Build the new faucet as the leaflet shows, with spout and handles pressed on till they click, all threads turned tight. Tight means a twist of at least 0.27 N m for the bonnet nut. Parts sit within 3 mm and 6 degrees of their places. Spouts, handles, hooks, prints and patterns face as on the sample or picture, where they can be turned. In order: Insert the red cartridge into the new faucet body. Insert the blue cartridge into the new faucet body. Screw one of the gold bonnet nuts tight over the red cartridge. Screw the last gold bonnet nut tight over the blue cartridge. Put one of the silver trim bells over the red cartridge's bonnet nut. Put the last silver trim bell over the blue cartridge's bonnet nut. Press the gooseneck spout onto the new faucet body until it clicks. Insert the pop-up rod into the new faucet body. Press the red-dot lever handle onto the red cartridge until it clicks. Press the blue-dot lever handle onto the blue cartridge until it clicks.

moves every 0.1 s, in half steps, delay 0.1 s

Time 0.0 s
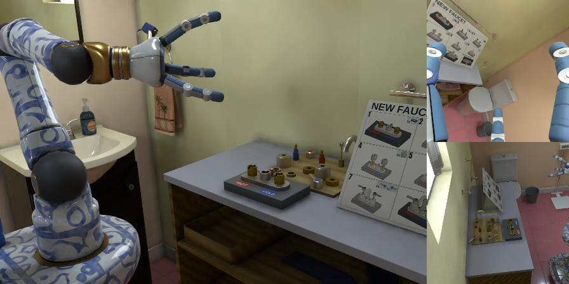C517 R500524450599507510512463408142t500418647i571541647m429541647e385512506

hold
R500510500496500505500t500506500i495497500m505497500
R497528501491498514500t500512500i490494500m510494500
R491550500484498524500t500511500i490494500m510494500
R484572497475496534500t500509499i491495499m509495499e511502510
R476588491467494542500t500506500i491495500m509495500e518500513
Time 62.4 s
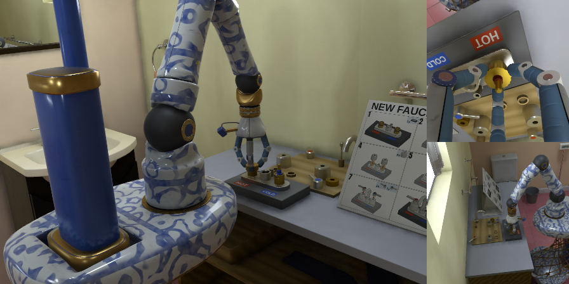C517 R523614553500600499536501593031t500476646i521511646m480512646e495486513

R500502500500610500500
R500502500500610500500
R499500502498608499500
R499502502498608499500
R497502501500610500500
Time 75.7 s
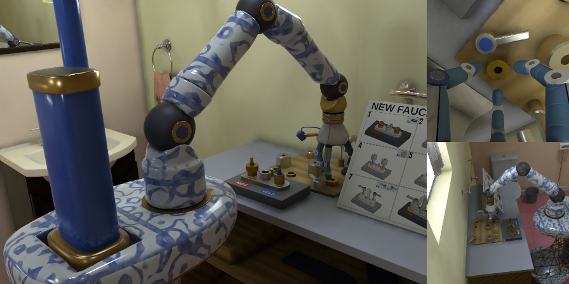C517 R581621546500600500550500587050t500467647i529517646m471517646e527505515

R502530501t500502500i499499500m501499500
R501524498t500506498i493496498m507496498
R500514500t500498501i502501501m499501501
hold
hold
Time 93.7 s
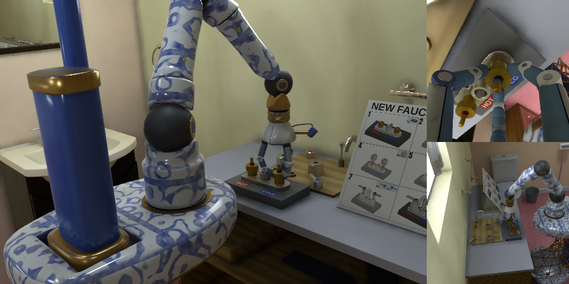C517 R541613535499600500423499436031t500477645i521511646m480513645e488490523

R495502502498562499500
R495502502499532502500t500519491i472490485m524484485
hold
hold
R497502501t500515494i479491490m518487490
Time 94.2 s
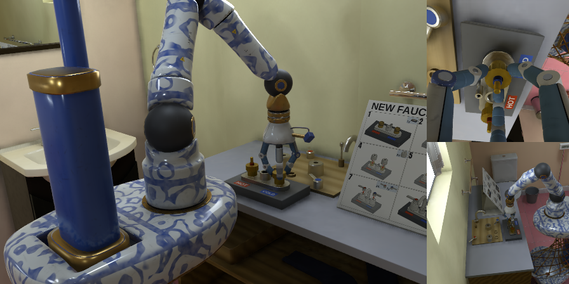C517 R541613535500600500408500462031t500477646i521511646m480513645e486491525

R500500500t500505498i492497497m507496497
R500498500t500499500i501500500m500501500
R499496502500494500500t500499500i501501500m499500500
R499494502500474500500t500498500i501501500m499500500
R497492501500446500500t500498500i501501500m499501500
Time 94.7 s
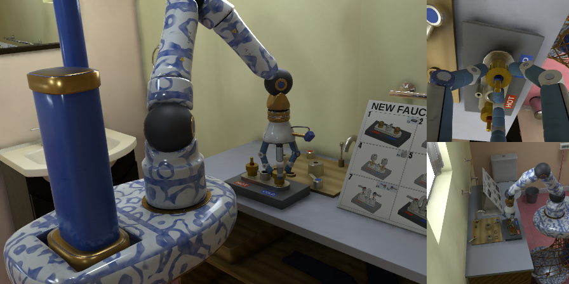C517 R541612535499600500414500449036t500474646i524513647m478514646e486490525

R498494499500418500500t500496500i502501500m498502500
R500498500500398500500t500497500m498501500
R500500500501390498500i503502500m498501500
R500498500503390499500t500498500m498500500
R500498500502386501500m498500501
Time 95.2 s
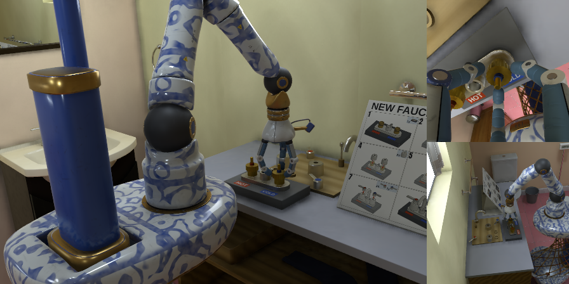C517 R541612535500600500483500401043t500471646i526515647m475515646e491487517

R500498500500386500500
R499500502501390498500
R497500501501388498500m499500500
R498500499500388500500
R500500500500388500500
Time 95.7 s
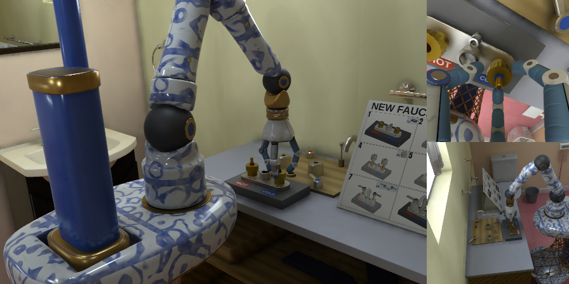C517 R540612535500600499579500438045t500470646i527515647m474515647e495485511

R502498501500388500500
R500498500500388500500
R500500500500386500500
R500500500500388500500
R500500500500388500500
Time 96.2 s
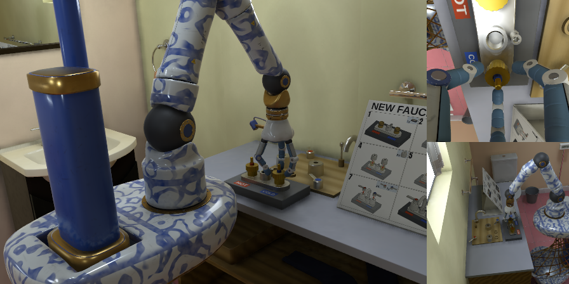C517 R541612535500600499592500539045t500470646i527515647m473515647e499485506

R501500498500388500500
R501498498500386500500
R500498500500388500500
R500500500498388499500
R500500500498388499500
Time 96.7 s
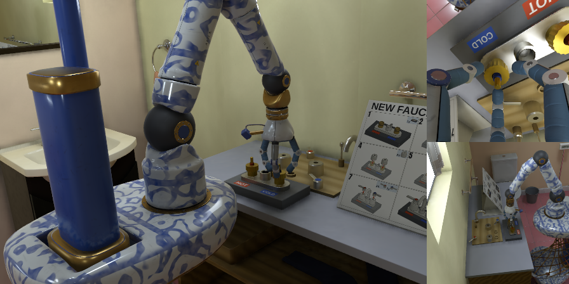C517 R541612535501600499510500599045t500470646i527515647m473515647e503484501

R500500500499388502500
R500500500499388502500
R501500498500388500500
R501500498500388500500
R500500500500386500500
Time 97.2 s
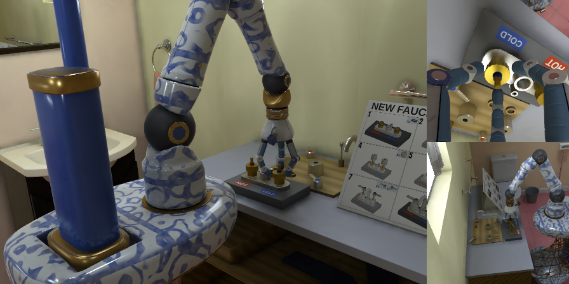C517 R541612535500600500412500548045t500470646i527515647m473515647e507485497

R500500500500386500500
R498500499500388500500
R500500500500390500500
R501502498500388500500
R500506500500390500500
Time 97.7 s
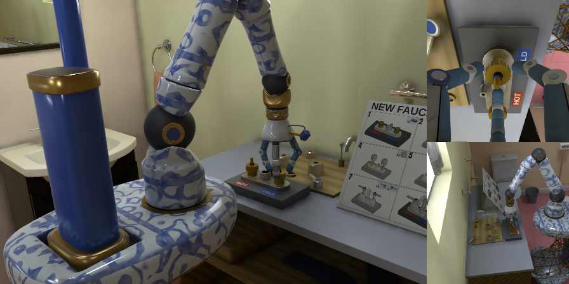C517 R541612535500600500410500456045t500470646i527515647m473515647e512486491

R500506500500412500500
R500506500500440500500e528512478
R501504498500470500500
R501502498500490500500
R499500502
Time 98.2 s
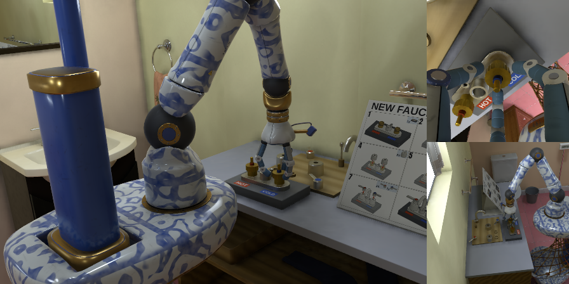C517 R541613535500600500442500418045t500470646i527515647m473515647e517488487

hold
Rt500502500i497499500m503499500
Rt500504500i495498500m505498500
hold
Rt500504501i495497500m504497500
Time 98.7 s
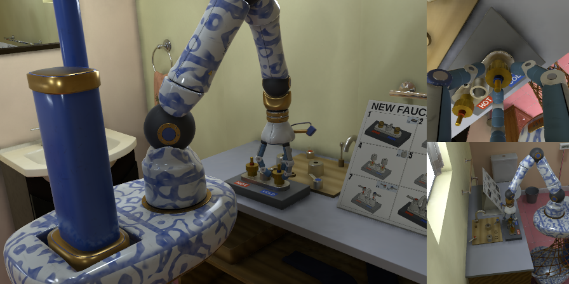C517 R541613535500600500442500419038t500473646i524514647m477514647e517488487

Rt500504501i500499500m504497500
Rt500504500m502499500
Rt500502499i497498499m502499499
Rt500509496i486492494m512493494
Rt500516492i476487488m521487488
Rt500521489i471484483m527484483
R500498500500504500500t500521490i473484484m526485484
